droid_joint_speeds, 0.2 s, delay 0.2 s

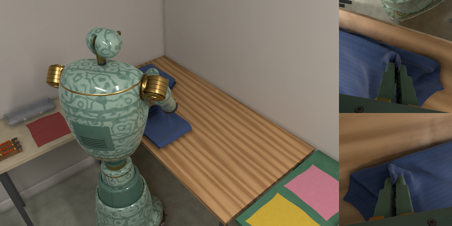R joints 38 6 -40 78 128 155 6, 457 -152 65, -9 -29 -95, -60 -75 29, 4. L joints 50 19 -83 107 84 -94 74, 294 -23 64, -12 -27 -96, 59 76 -29, 5. Torso joints 398. Base. Camera -1010 -565 1245, 75 18 -64, 23 -97 -2

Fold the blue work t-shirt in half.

[0.18, -0.40, 0.16, -0.81, -0.02, -0.41, 0.15, 1.00, -0.13, 0.16, 0.16, -0.20, 0.14, 0.30, -0.59, 1.00, 0.000, 0.000, 0.000, 0.00]
